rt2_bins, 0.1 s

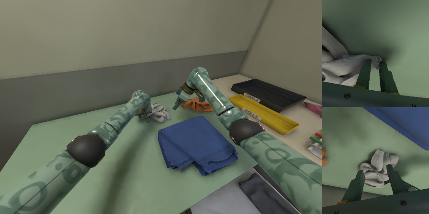R 681 -173 909, 21 36 -91, -87 49 0, 45. L 719 37 818, 44 7 -89, -13 99 1, 18. Base. Head -8 38. Camera 191 -12 1294, 78 -11 -62, -14 -99 0

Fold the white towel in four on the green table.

0 128 128 128 128 128 128 151 129 128 127 128 128 128 222 128 128 128 128 128
